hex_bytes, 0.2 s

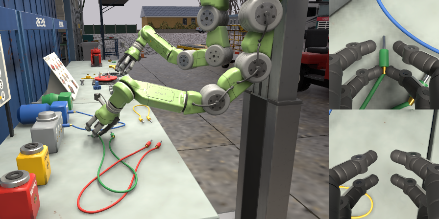R -243 228 1532, -57 77 -29, -46 0 89, 16, tips 18 -16 147, 18 16 146, -18 16 147, -18 -16 147. L -274 390 1040, -56 74 37, 55 0 83, 20, tips 18 18 147, 18 -18 147, -18 -9 144, -18 10 145. Base. Camera 427, 0 28 96, 100 1 0

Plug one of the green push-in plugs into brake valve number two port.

800800800800800800E0B8008008008008008008008008008008008007BE7FC848800800800D76800800800800800800800800800800800800800800800
